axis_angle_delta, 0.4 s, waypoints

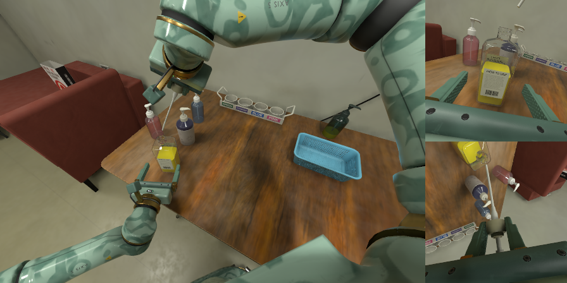R 551 -71 350, 67 5 -74, 41 80 44, 31. L 505 38 89, 91 -38 -13, -39 -92 -2, 100. Base. Head -20 48. Camera 168 -27 555, 63 -23 -74, -34 -94 0

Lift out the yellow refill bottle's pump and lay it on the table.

right position: -1.9 -11.0 -2.0; rotation: 0.91 0.42 -0.07 34.2; gripper: 2.4
left position: -0.1 0.0 0.0; rotation: -0.70 -0.69 -0.16 0.4
base: -0.1 0.0 0.0
head: 0.2 0.0
